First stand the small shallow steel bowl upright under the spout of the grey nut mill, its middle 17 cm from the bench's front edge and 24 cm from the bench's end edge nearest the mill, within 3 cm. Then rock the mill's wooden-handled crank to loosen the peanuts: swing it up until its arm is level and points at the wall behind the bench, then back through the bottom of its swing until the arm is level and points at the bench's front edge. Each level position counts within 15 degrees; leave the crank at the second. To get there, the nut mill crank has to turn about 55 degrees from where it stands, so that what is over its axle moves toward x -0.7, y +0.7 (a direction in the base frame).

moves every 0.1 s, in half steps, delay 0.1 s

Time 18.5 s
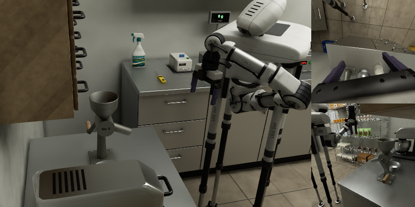C526 R558644551490600502559507419110e640623520

hold
R494504498499504502500
R487508495497510503495
R479516489494520504500
R469522485491528505497
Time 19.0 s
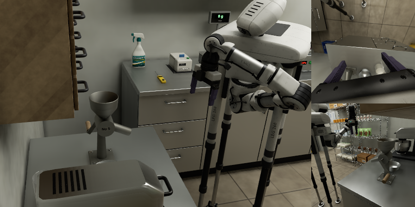C526 R557645550489599501554506416105e640624520

R465526481489532506500
R461528479487534505496
R461528479487534505500
R460528481487534505497
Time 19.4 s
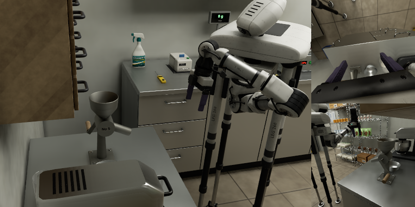C526 R549650546485599496533501406098e634629516

R461528479487534505500
R459526479487534505496
R459524479485534505500
R458524481485534505497
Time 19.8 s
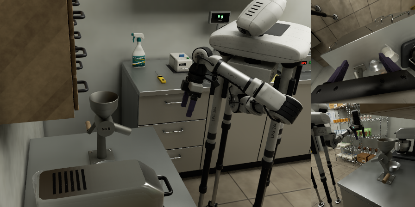C526 R541656542480597491509493401091e628634512

R459524479483534504500e483510493
R457522478483534504496
R457520478483534504500
R456520480484534502497
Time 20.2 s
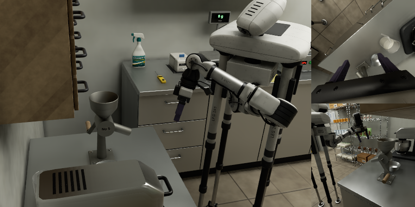C526 R532661537474595485485481403084e623637510

R457522478482534501500
R457522478482532501496
R457520478483532499500
R457522478483534499496
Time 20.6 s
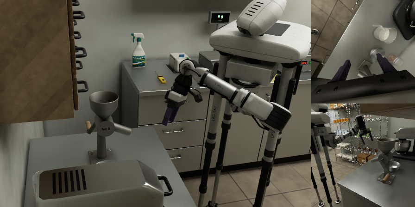C526 R523665533469593480463469412077e618641509

R456522480484534498500
R457522478484534496497
R458524481485534494500
R458526481485534494496
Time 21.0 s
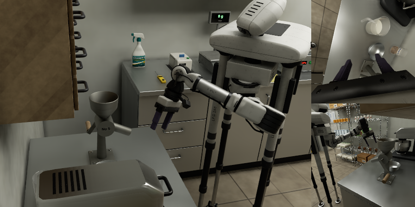C526 R513670528467592478442461429070e613643508

R460528481485534494500
R463530480486534492496
R464532483489534491500
R466534484489534491497
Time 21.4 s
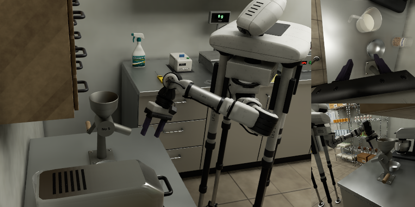C526 R505676524466591477424459450062e607646507

R468538484487534490500
R468538484487534490496
R468538484489534491500e477520499
R469538485489534491497e477522499
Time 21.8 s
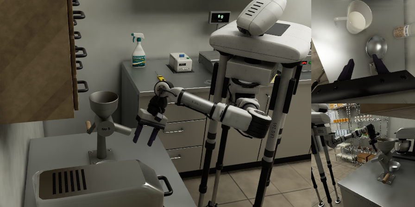C526 R498684521467591477412461474055e602648507

R469538485487532490500
R469536485486532492500
R475532487490528494500
R480524490493520495500
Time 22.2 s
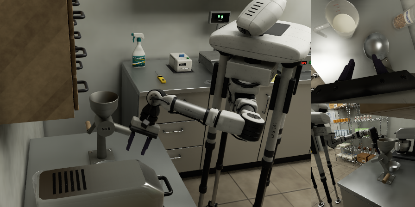C526 R492692518467591476406466499052e597652507

R489514495495512496500
R494506498496506498497
R500502500500500500497
R500500500500500500497
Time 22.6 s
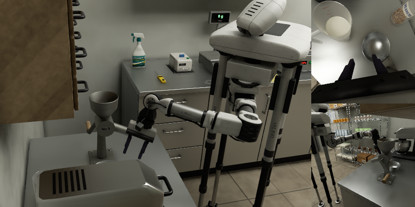C526 R489694517467591476405468507052e595653508

R500500500500500500500
hold
hold
R493516495500496500496
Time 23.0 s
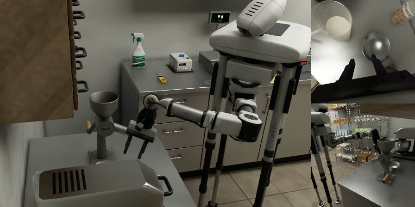C526 R490694517468592476405468507049e595653508

R486538492500492500486
R476562490500490500500
R472574489500488500494
R476570486
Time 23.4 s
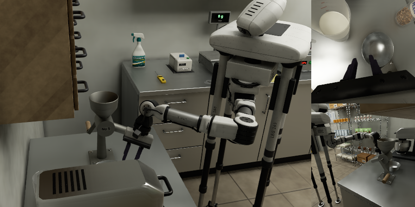C526 R486704515469592474405469502029e592656508

R480558485500496500496
R486546486
R489536491
R493520495
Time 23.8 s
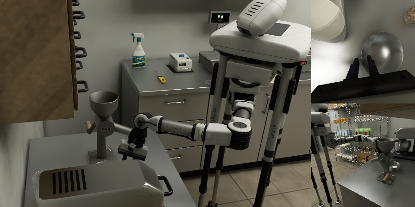C526 R482715512470592474405469498025e588662509

R496506498
hold
R500500500500500500475
hold
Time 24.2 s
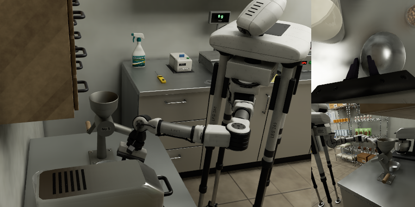C526 R481717512470592473405469499025e587663509

hold
hold
hold
hold
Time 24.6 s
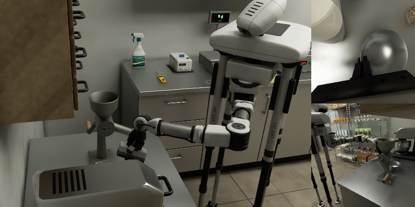C526 R481717512470592474405469499003e587663509

R500498500
R500488500
R500476500
R500470500e504492500
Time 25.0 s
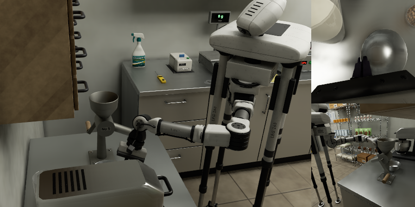C526 R481716512470592474405469499003e587663509

R500470500e504492500
R500480500e500496500
hold
R500500500499500502500
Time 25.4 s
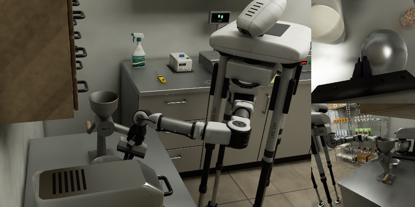C526 R481711512470592474405469499003e587661509

hold
hold
R510498517
R522498535
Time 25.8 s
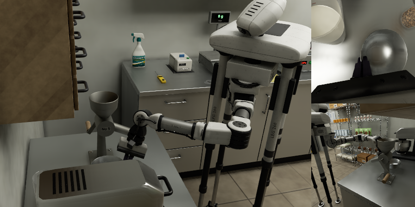C526 R482711512470592473405468499003e587661509

R533498555500502500500
R543500570502504501500
R547500580502504501500
R546500582
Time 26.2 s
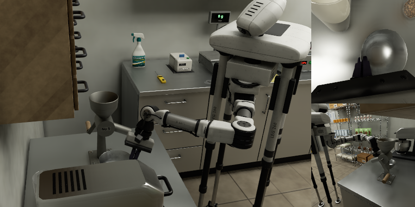C526 R489711524469591474405468500003e591660508

R543498585500502500500
R538498585
R533498587500502500500e483500504
R530500584
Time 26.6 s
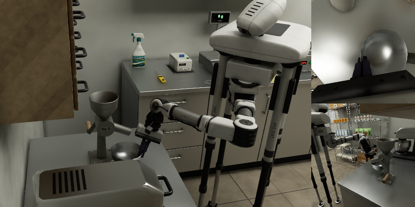C526 R498711542469591474405468501003e592658508

R522502572
R516500556501500498500
R509500541502500496500
R506504528502500496532
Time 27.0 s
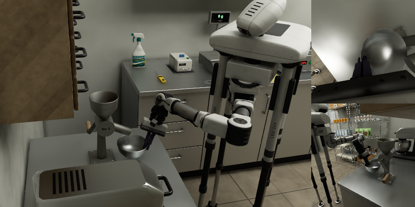C526 R502711556469592474405469502003e587658509

R504524521
R504540517
R502530510
R501512503
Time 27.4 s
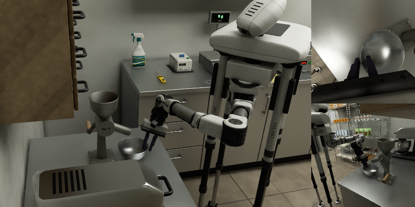C526 R503716560471592475405470501028e584659510

hold
hold
hold
hold
